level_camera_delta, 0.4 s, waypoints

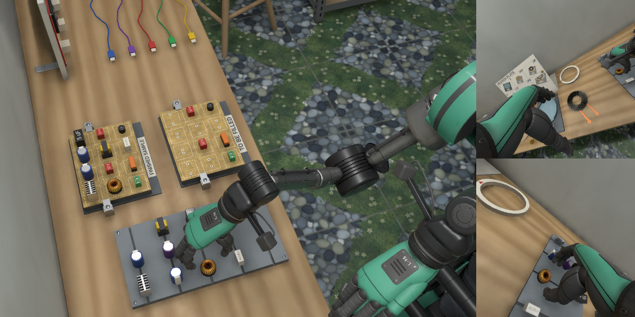R -54 1043 516, 0 100 0, -95 0 -31, 54, tips 15 12 125, 24 81 125, 7 81 125, -10 40 66, -21 39 59. L 201 826 341, 0 100 0, 87 0 49, 96, tips 15 12 123, 21 -106 124, 4 -106 125, -13 -107 122, -28 -104 102. Base. Camera 1104, 0 81 59, 100 -1 0

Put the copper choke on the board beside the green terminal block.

R501505495500499500501t500500500i500500500m500500500r500500500l500500500 L500500500 B500500500
